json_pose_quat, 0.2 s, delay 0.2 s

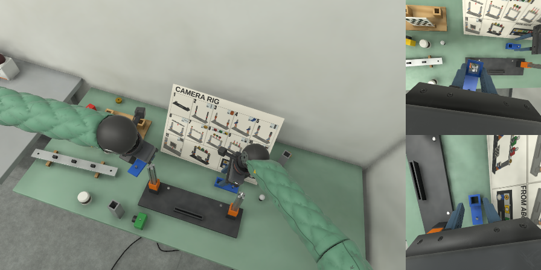R 821 -319 71, -3 35 -94, 100 8 0, 44. L 717 -73 278, 34 -7 -94, -19 -98 0, 31. Base. Camera 384 -303 978, 54 11 -83, 30 -95 8
{"right": {"position": [0.821, -0.319, 0.071], "rotation": [0.132, -0.666, -0.724, -0.122], "gripper": 0.044}, "left": {"position": [0.717, -0.073, 0.278], "rotation": [0.017, 0.980, -0.093, 0.173], "gripper": 0.031}, "base": [0.000, 0.000, 0.000]}

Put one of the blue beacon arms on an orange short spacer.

{"right": {"position": [0.821, -0.320, 0.047], "rotation": [0.123, -0.701, -0.691, -0.125]}, "left": {"position": [0.704, -0.084, 0.258], "rotation": [0.000, 0.985, -0.002, 0.173], "gripper": 0.020}}
